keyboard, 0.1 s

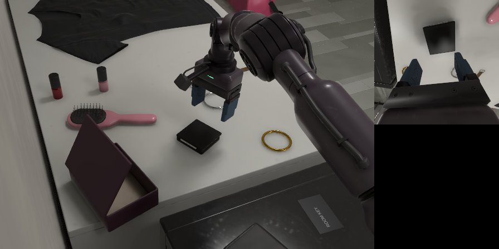R 76 574 718, -7 100 -7, -77 0 64, 72. Camera 668, 2 66 75, 100 -3 0

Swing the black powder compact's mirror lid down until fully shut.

> d8 r9 s4 z22
